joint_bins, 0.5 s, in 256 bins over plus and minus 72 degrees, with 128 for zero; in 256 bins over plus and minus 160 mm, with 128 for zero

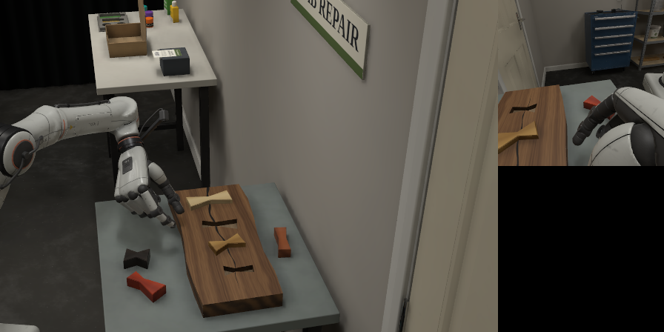R joints -68 38 71 -85 130 135, 447 453 84, 59 -7 -80, -15 -99 -2, 19, tips 30 37 177, 30 97 178, 8 57 91, -14 54 83, -30 53 77. Torso joints 387. Base. Camera 753 -1006 1090, -7 86 -50, 100 8 1

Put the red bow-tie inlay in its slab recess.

134 114 156 137 135 156 35 128 128 128 128 128 128 128 128 128 128 128 128 128 128 128 128 128 128 128
